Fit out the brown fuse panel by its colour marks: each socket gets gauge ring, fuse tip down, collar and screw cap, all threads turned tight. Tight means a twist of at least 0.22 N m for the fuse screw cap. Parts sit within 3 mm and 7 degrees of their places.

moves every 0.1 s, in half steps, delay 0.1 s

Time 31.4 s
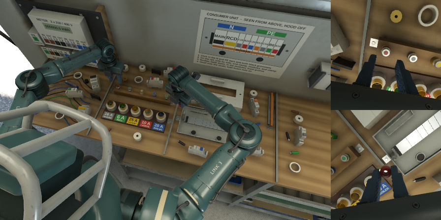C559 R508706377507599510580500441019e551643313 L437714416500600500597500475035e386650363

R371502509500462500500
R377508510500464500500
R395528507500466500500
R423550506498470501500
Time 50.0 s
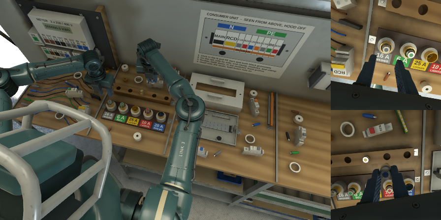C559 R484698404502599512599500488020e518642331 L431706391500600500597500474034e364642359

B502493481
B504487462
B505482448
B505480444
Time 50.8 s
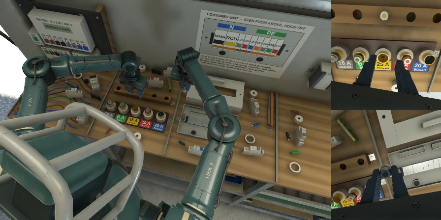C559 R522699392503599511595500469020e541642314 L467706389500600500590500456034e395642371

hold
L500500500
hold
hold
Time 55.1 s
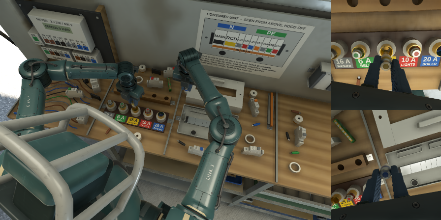C559 R522699392504599511595500469020e541642314 L461713383500600500587500451019e389644370

hold
L500516500
L503532500
L503534500
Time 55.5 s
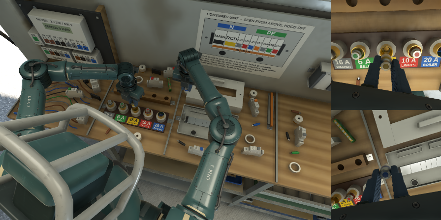C559 R522698392504599511595500469020e541642314 L462715383500600500587500451019e389645370

L501526502
L500522500
L500522500
L500520500
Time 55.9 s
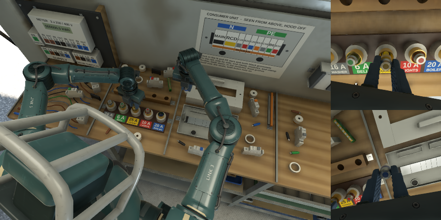C559 R522698392504599511595500469020e541642314 L462721383500600500587500451019e390648370

L500518500
L500512500
hold
L500500500
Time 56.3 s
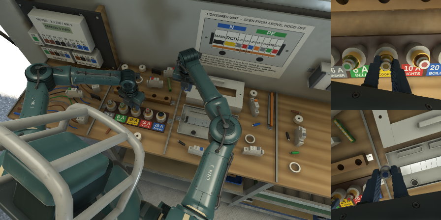C559 R522698392504599511595500469020e541642314 L462724383500600500587500451019e390650370

hold
L500500500500500500510
hold
hold
hold
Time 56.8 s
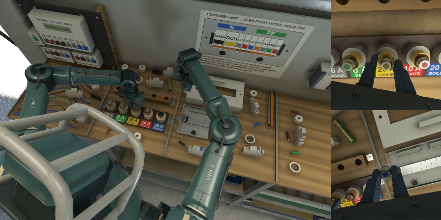C559 R522698392504599511595500469020e541642314 L462724383500600500587500451029e390650370

hold
hold
R496500498 L500496500
R481500489500502500500 L500482500
R464500478500506500500 L500460500
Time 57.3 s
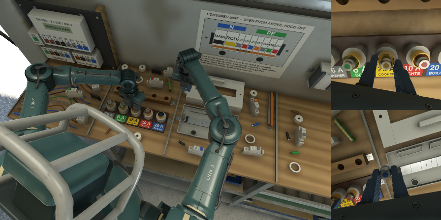C559 R521699392504599511595500468020e541642313 L462723383500600500587500451029e390650370

R440502464500510500500 L499436508502500499500
R421504453500512500500 L500424526504500499527e496462498
R409508448500514500500 L498438555506500498500e499468498
R409514448500514500500 L499462585505500496500e511482501
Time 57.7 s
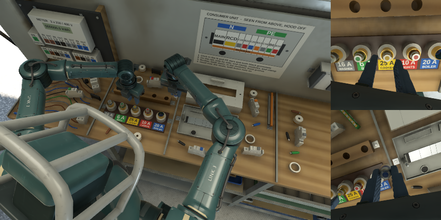C559 R508699384505599511592500462020e543641312 L462710387501600502587500451035e389645370

R424540456498514501500 L498484609505500496500
R446562469498514501500 L501494622507500497500
R471566483498510501500 L501500625507500497500
R489552493500506500500 L500504624507500497500
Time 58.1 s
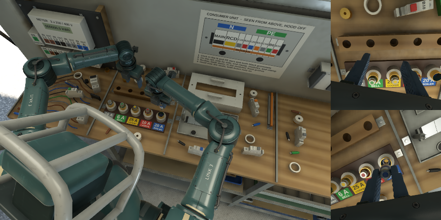C559 R493708375506599510588500453020e540643314 L462707410503600506587500451056e393643371

R499530498 L499516614507500497500
L500534595506500498500
L502562563506500498500
L502582534e542538497
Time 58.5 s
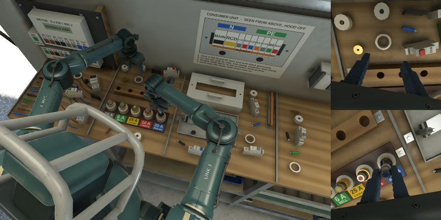C559 R493714375506599510587500451020e539647314 L461711431505599509587500451056e406648372

L501580514e523538494
L501556504e512528496
L500530500
L500510500
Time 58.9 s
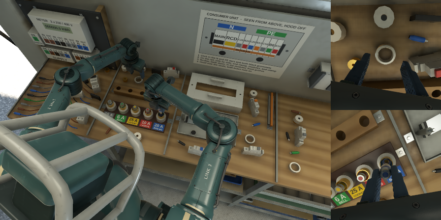C559 R493714375506599510587500451020e540647314 L461725434506599510587500451056e412656371

hold
hold
R498516501 L500514500
R498532501 L500528500
R500536500 L500538500
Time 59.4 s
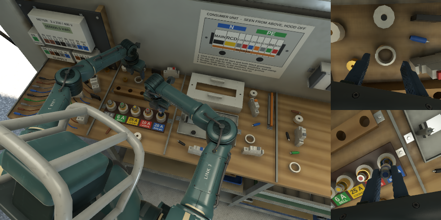C559 R493714375506599510587500451020e539647314 L462727434506599511587500451056e413657371

R500528500 L500538500
R500522500 L500530500
R500520500 L500522500500500500460
R500520500 L498512501500500500460
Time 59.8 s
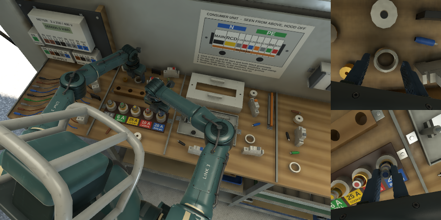C559 R493721375506599510587500451020e539651315 L462734434506599510587500451056e415661370

R499520498 L500506500500500500460
R500512500 L500502500500500500460
L500502500500500500490
L500502500500500500490
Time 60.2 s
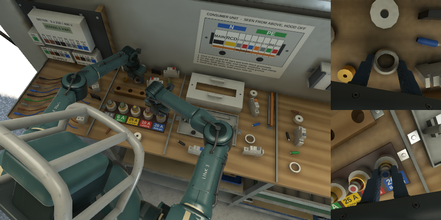C559 R493724374506599510587499451020e538653315 L461735434506599510587500451043e416662369

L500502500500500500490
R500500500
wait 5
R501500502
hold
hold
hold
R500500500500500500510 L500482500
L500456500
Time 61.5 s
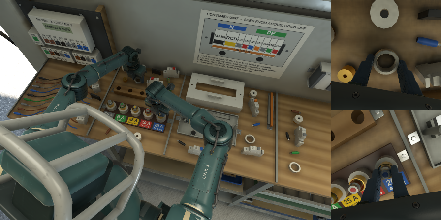C559 R493724375506599510587500451020e538653315 L461735434506599510587500451043e416662369

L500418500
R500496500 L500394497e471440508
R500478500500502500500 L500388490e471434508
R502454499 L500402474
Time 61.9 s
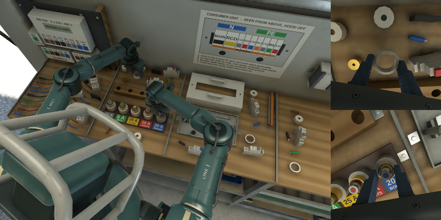C559 R493724375506599510587500451030e538653315 L462721434506599511587500451043e411654371

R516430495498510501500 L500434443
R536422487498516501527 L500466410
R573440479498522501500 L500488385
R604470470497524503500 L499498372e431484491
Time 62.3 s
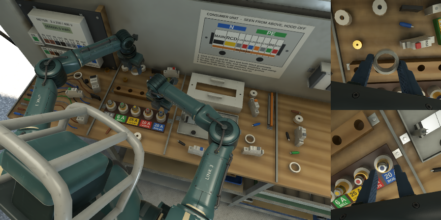C559 R498710373506599509583500444039e546644311 L462706420506599511587500451044e395644371

R626492465495526504500 L500502366e443484490
R632500463495526504500 L501506368e460490491
R635502463497528503500 L500522385e475502494
R635500463497528503500 L500540408e487508497
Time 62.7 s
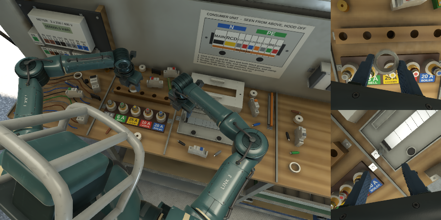C559 R524708366505600506571500429057e562644298 L462706393506599511587500451043e385642369

R635500463497526503500 L502550442e501518502
R633500464497526503500 L501548473
R633502464497528503500 L501530492
R632504463498528504500 L499514498
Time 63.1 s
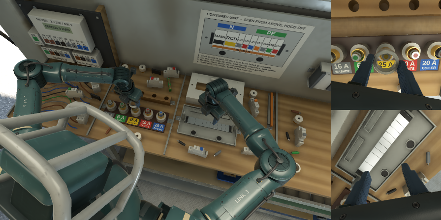C559 R552708359504600503556500417057e573644284 L462715382506599510587500451043e385645369

R633500464498526504500
R633500464498526504500
R624508466498526504500
R613524468498524501500
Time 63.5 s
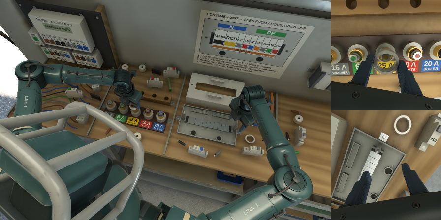C559 R580708351501600501538500408057e578645275 L462716382506599510587500451043e385645369

R580556479498518501500
R547582488498512501500
R517584496500506500500
R506564501
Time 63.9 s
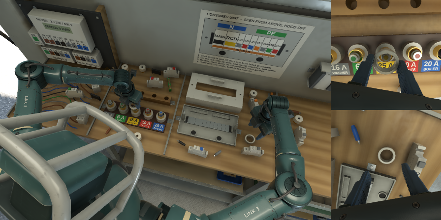C559 R595721347499600499527500404057e578652276 L462716383506599510587500451043e385645369

R501534502
R498512501
hold
hold
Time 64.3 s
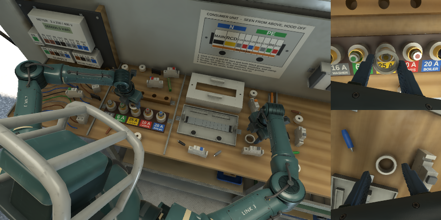C559 R595727347500600500527500404057e577654276 L462716383506599510587500451043e385645369

R500512500 L502516499
R499526498 L502532499
R497536500 L500536500
R497536500 L500528500
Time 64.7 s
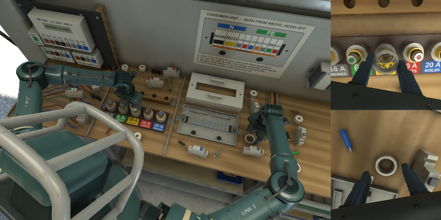C559 R595730347500600500527500404057e577655276 L462719382506599510587500451043e386647369

R500530500 L500524500
R500522500500502500460 L500520500
R500512500500500500460 L498518501
R498506501500500500460 L498518501
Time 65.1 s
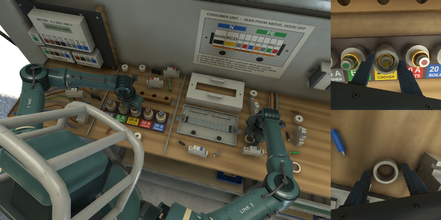C559 R595736347500600500526500404057e576658277 L462724382506599510587500451043e386649370

R500502500 L500512500
R500500500500500500460
R500500500500500500460
R500500500500500500490
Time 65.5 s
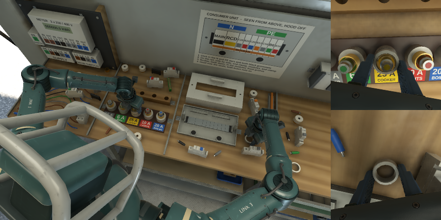C559 R595737347500600500526500404044e576659278 L462727382506599510587500451043e387651370

R500500500500500500490
R500500500500500500490
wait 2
R500480500 L500500500500500500510
R500454500
R500420500
R499398498 L500496500
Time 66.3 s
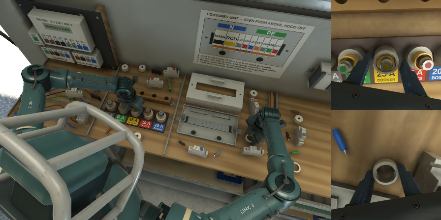C559 R595731347500600500526500404044e577655276 L462727382506599510587500451053e387651370

R491390502500494500500 L500480500
R477402506500486500500 L498458501
R443434515500480500500e500478500 L493430501498496501500e487464497
R411466523498478501500e494480515 L482412499498492501503e479454494
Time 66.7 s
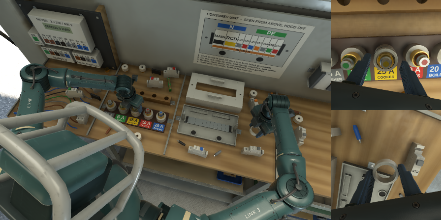C559 R591709348500600501532501405044e579647274 L461721382506599510587500451053e385647369

R389490531497478500500 L452424498498490501500
R378496534500476500500 L418452497497488503500
R374502535500474500500 L389480497494488502500
R374500535500474500500 L374494496496486501500
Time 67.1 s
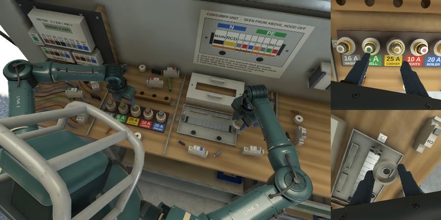C559 R571707353500600500546500411044e576645279 L452708382504599509590500457056e376642366

R374500535500476500500 L368502496496486501500
R374500535500476500500 L368502496495486504500
R374502535500474500500 L368502496495486504500
R374500535501474502500 L368500496496486501500
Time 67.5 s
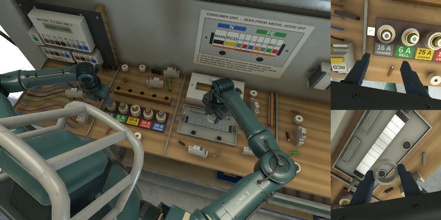C559 R545707360501600500561499421044e569645290 L425707381503600507594500466056e354644353

R374500535501476502500 L368500496496486501500
R376500534500476500500e431496564 L368502496494486502500
R376500534500474500500e424492562 L370502495495486504500
R378502534500474500500 L371502496497486503500
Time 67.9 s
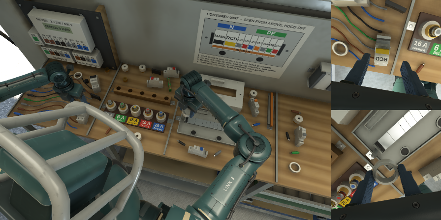C559 R515707368501600500576499435044e552645307 L395707380501600503597499477056e335648329

R393520530500478500500 L381512496496486501500
R412538525500480500500 L395530497496488501500
R447550514501486502500 L428560499497490503500e491506466
R477546506501490502500 L460582499e499504493
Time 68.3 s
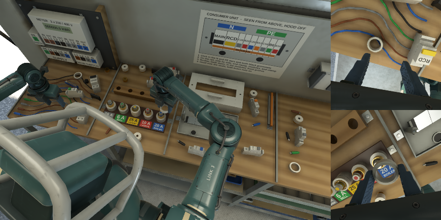C559 R496711374501600499585499447044e540647314 L373710379501600501599499485056e330649318

R497530503 L486578498e503502507
L497558500
L498530501500498500500
R500498500 L500510500
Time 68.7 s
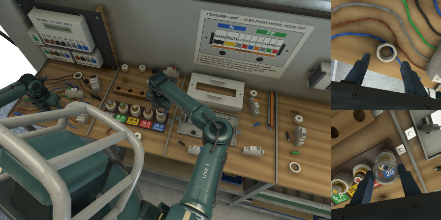C559 R493718374500600500587500451044e537651315 L368726379500600500599500487056e330650318

hold
hold
R500516500 L503512500
R500530500 L503526500
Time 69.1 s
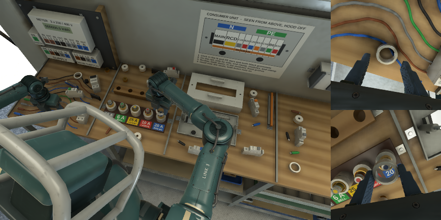C559 R493718374500600500587500451044e537651315 L368727379500600500599500488056e330650318

R499534498 L503534500
R499528498 L503532500
R500524500 L502528499
R501520502 L500522500500500500460
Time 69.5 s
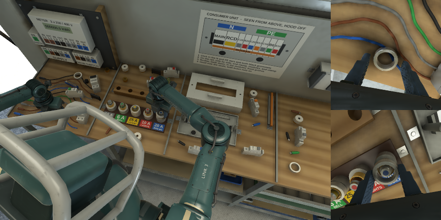C559 R493725374500600500587500451044e537654315 L369734379500600500599500488056e331649321

R500518500 L498512501500500500460
R499518498 L498506501500500500460
L500502500500500500460
R500504500 L499502498500500500490
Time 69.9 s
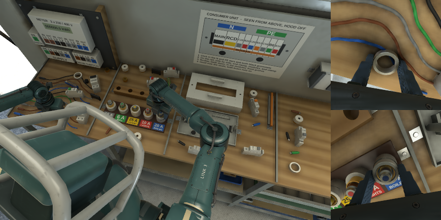C559 R493728374500600500587500451044e536656315 L368735379500600500599500488043e332649322

L499502498500500500490
L499502498501500502490
hold
L500502500500500500500
hold
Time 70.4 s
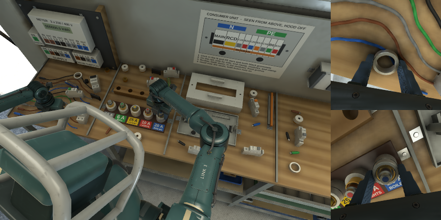C559 R493728374500600500587500451044e536656315 L368735379500600500599500488043e331649322

hold
R500500500500500500510 L499482498
R500500500500500500509 L499456498
R500498500 L500422500
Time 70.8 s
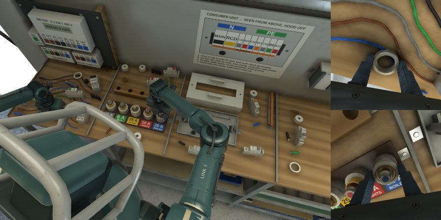C559 R493728374500600500587500451048e536656315 L368734379500600500599500488043e331649321

R500496500 L503398500500502500500e492510471
R500478500 L511392501500506500500e495508484
R500454500 L524402504500510500500
R507426497500504500500 L556434509497514500500
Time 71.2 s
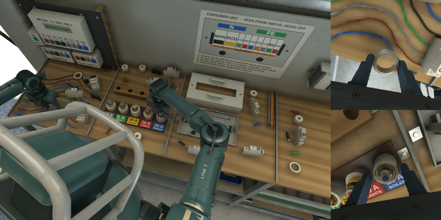C559 R493726374500600500587500451053e536655315 L369715379500600501599500486043e330650316

R519412492502508499504 L588464517499516498500
R551426480502512499500 L612486520500518500500
R580454466502512499500 L624496523500520500500
R609480456502514499500 L630500524500520500500
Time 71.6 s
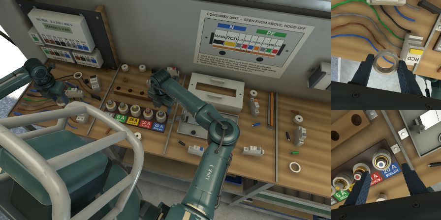C559 R500709371501600501584500445057e547645310 L388706383500600500596500474043e337647333

R622492450502514499500 L630500524500518500500
R627500447502516499500 L627500524502518499500e578480591
R624500446502516499500 L624502523502520499500e586482585
R624500446500516497500 L609518520502518499500e582490570
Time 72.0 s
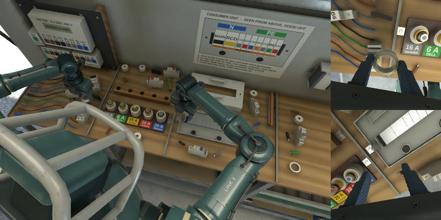C559 R525708361502600503577501436057e566644294 L415706388500600500592500461043e353643352

R625502448500514497500 L588538517500516500500e572506555
R625500448502514499500 L552548510500512500500e546512532
R625500448502516499500 L524546504e523514515
R624498446500516497500 L506530501500502497500e508506504
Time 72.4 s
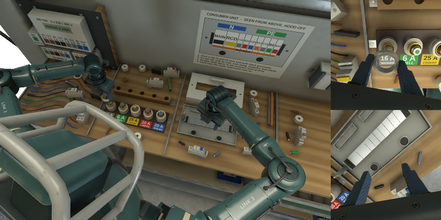C559 R547708352503600504571501430057e575644281 L430712391499600500588501452043e363644360

R625498448502516496500
R625500445500516497500
R624500446500516497500
R623500449500514497500
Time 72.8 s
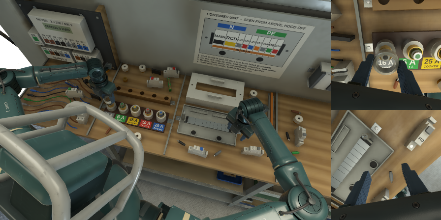C559 R574708340505600504562500422057e582644264 L431716391500600500587499451043e364645361

R625500448503514497500
R627500447503516497500
R625500445500516497500
R622500448500516497500
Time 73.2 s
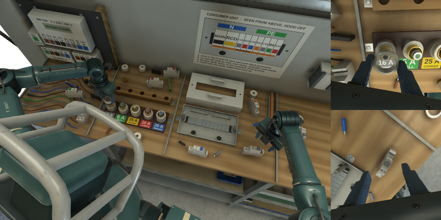C559 R603708328507600505552501415057e584646251 L431716391500600500587500451043e364645360

R622502448500516497500e501498489 Le502500499
R618510451502514496500e501502502
R604524457502512496500e501508514
R571558471500510497500
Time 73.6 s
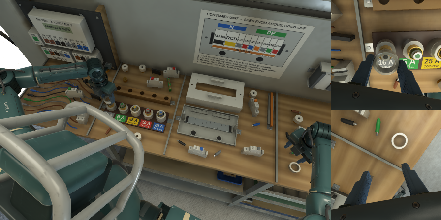C559 R628709317510599505543500410057e584647251 L431716391500600500587500451043e364645360

R541584485500508497500
R516582495
R503562500
R500532503500500500500
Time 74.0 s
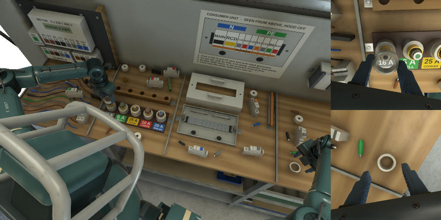C559 R636724314511599505539500408057e584653255 L431716391500600500587500451043e364645360

hold
R500500500
hold
R500502500 L500502500
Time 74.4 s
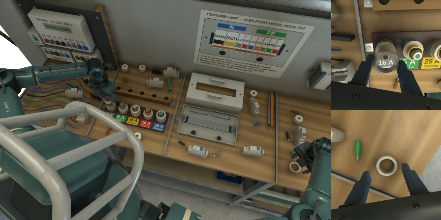C559 R636727314511599504539500408057e583653256 L431716391500600500587500451043e364645360

R500512500 L498516501
R499526498 L498530501
R499534498 L498534501
R500536500 L500528500
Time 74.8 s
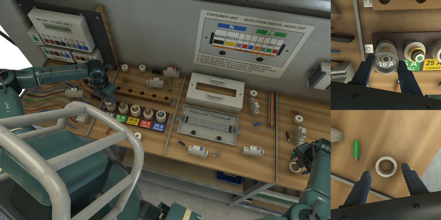C559 R636729314511599504539500408057e583654256 L431719391500600500587500451043e364646361

R501530502 L500524500
R498524501500500500460 L500520500
R500512500500500500460 L500520500
R500506500500500500460 L500518500
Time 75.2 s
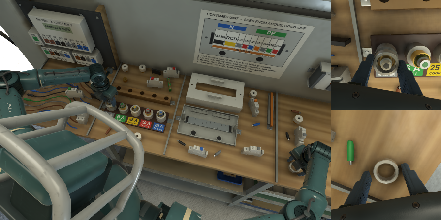C559 R636735314511599504539500408051e583657258 L431725391500600500587499451043e365648361

R500502500500500500460 L500510500
R500502500500500500490 L500504500
R500502500500500500490
R500502500500500500490
